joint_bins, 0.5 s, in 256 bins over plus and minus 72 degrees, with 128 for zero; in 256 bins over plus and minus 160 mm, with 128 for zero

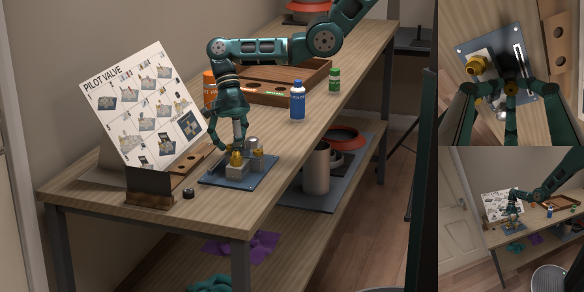R joints 30 31 57 37 -104 69, 491 -167 918, 0 0 -100, -9 -100 0, 27, tips 0 -23 152, 19 11 152, -19 11 152. Torso joints 829. Base. Camera 1144 1322 1636, -35 -85 -40, -92 40 -3

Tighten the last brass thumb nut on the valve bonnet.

130 118 146 135 144 161 10 128 136 126 119 123 125 137 123 124 128 128 128 128
